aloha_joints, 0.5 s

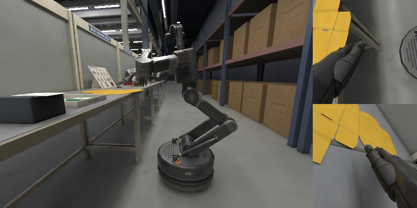R joints 69 43 -39 59 92 -73 -53, 644 -317 834, 9 14 -99, 57 80 17, 28, tips 55 104 74, 27 144 97, 4 151 105, -18 145 97, -39 121 88. L joints 80 46 -57 137 88 -99 24, 314 140 893, -17 33 -93, -43 82 38, 29, tips 55 -104 74, 27 -144 96, 4 -153 102, -18 -145 97, -39 -121 88. Torso joints 191. Base. Camera 137 1257 938, 10 -98 -18, -99 -10 -2
[1.396, 0.796, -0.995, 2.384, 1.542, -1.731, 0.420, 0.31, 0.055, -0.104, 0.074, 0.027, -0.144, 0.096, 0.004, -0.153, 0.102, -0.018, -0.145, 0.097, -0.039, -0.121, 0.088, 1.210, 0.746, -0.681, 1.038, 1.614, -1.277, -0.923, 0.29, 0.055, 0.104, 0.074, 0.027, 0.144, 0.097, 0.004, 0.151, 0.105, -0.018, 0.145, 0.097, -0.039, 0.121, 0.088, 0.191, 0.000, 0.000, 0.000]

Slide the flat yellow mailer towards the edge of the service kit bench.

[1.393, 0.825, -0.994, 2.177, 1.502, -1.722, 0.255, 0.30, 0.056, -0.104, 0.074, 0.027, -0.143, 0.097, 0.004, -0.154, 0.102, -0.017, -0.145, 0.098, -0.040, -0.123, 0.085, 1.230, 0.808, -0.764, 1.211, 1.551, -1.287, -0.707, 0.29, 0.055, 0.104, 0.074, 0.027, 0.143, 0.097, 0.004, 0.154, 0.101, -0.017, 0.144, 0.097, -0.040, 0.123, 0.085, 0.191, 0.000, 0.000, 0.000]
